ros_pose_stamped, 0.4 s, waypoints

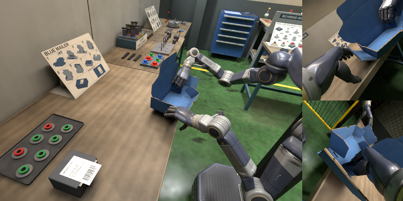R 528 -267 898, 25 12 -96, 3 99 13, 0, tips 15 41 124, 19 54 126, 4 53 124, -13 51 120, -28 50 109. L 521 76 922, 39 -27 -88, -72 50 -47, 80, tips 15 1 124, 21 -94 125, 4 -94 125, -13 -94 121, -27 -94 107. Base. Camera 549 683 1481, 13 -78 -61, -97 -22 8
right_pose: {position: {x: 0.5279, y: -0.2674, z: 0.8985}, orientation: {x: 0.023, y: 0.990, z: 0.061, w: 0.123}}
right_gripper: {position: 0.0000}
right_thumb: {thumb_x: 0.0150, thumb_y: 0.0415, thumb_z: 0.1237}
right_index: {index_x: 0.0194, index_y: 0.0541, index_z: 0.1257}
right_middle: {middle_x: 0.0043, middle_y: 0.0527, middle_z: 0.1245}
right_ring: {ring_x: -0.0127, ring_y: 0.0506, ring_z: 0.1205}
right_little: {little_x: -0.0281, little_y: 0.0496, little_z: 0.1085}
left_pose: {position: {x: 0.5209, y: 0.0759, z: 0.9219}, orientation: {x: -0.448, y: 0.860, z: -0.217, w: 0.111}}
left_gripper: {position: 0.0800}
left_thumb: {thumb_x: 0.0151, thumb_y: 0.0009, thumb_z: 0.1243}
left_index: {index_x: 0.0210, index_y: -0.0940, index_z: 0.1251}
left_middle: {middle_x: 0.0041, middle_y: -0.0941, middle_z: 0.1250}
left_ring: {ring_x: -0.0127, ring_y: -0.0945, ring_z: 0.1212}
left_little: {little_x: -0.0273, little_y: -0.0942, little_z: 0.1073}
base: {forward: 0.0000, left: 0.0000, turn_left: 0.000}

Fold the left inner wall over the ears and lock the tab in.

right_pose: {position: {x: 0.5279, y: -0.2678, z: 0.8961}, orientation: {x: 0.023, y: 0.990, z: 0.062, w: 0.121}}
right_gripper: {position: 0.0001}
right_thumb: {thumb_x: 0.0180, thumb_y: 0.0635, thumb_z: 0.1137}
right_index: {index_x: 0.0191, index_y: 0.0325, index_z: 0.1151}
right_middle: {middle_x: 0.0049, middle_y: 0.0473, middle_z: 0.1218}
right_ring: {ring_x: -0.0117, ring_y: 0.0496, ring_z: 0.1205}
right_little: {little_x: -0.0271, little_y: 0.0476, little_z: 0.1075}
left_pose: {position: {x: 0.5038, y: 0.0218, z: 0.9278}, orientation: {x: -0.458, y: 0.850, z: -0.229, w: 0.123}}
left_gripper: {position: 0.0799}
left_thumb: {thumb_x: 0.0151, thumb_y: 0.0009, thumb_z: 0.1244}
left_index: {index_x: 0.0211, index_y: -0.0942, index_z: 0.1250}
left_middle: {middle_x: 0.0041, middle_y: -0.0943, middle_z: 0.1250}
left_ring: {ring_x: -0.0127, ring_y: -0.0947, ring_z: 0.1212}
left_little: {little_x: -0.0275, little_y: -0.0955, little_z: 0.1068}
base: {forward: 0.0001, left: 0.0002, turn_left: 0.000}
